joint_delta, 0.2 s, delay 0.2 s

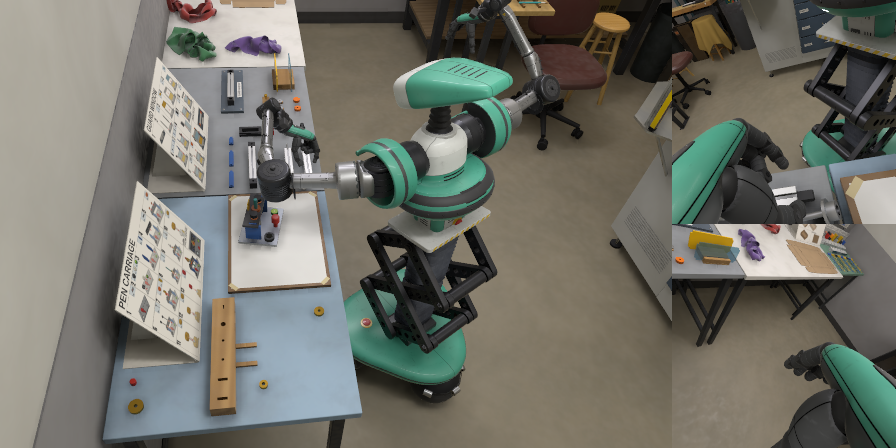R joints 126 93 -70 105 -87 98 -168, 404 -459 329, 0 1 -100, 100 0 0, 96, tips 15 -12 123, 21 106 124, 4 106 125, -13 107 122, -28 104 102. L joints 88 57 -77 93 126 -97 -60, 415 209 80, -36 10 -93, 28 96 -1, 22, tips 15 -20 124, 15 -72 125, 6 -43 74, -10 -40 66, -22 -39 60. Torso joints 197. Base. Camera -709 1056 1286, 51 -45 -73, -61 -79 6

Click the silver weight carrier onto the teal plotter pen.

R499501499502500499501500 L498473459474489392426498t500499500i500500500m500499500r500500499l500500499 T501 B500500500
